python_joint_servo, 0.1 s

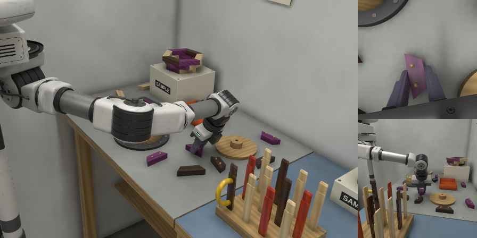R joints 72 91 -101 86 -63 79 -91, 723 -186 879, -7 42 -91, 99 17 0, 25. Torso joints 666. Base. Camera -29 -1026 1587, 55 69 -47, 80 -60 5
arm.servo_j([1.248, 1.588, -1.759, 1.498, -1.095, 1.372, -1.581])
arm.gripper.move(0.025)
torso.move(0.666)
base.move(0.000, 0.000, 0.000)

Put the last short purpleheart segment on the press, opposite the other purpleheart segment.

arm.servo_j([1.249, 1.590, -1.757, 1.499, -1.093, 1.373, -1.580])
arm.gripper.move(0.000)
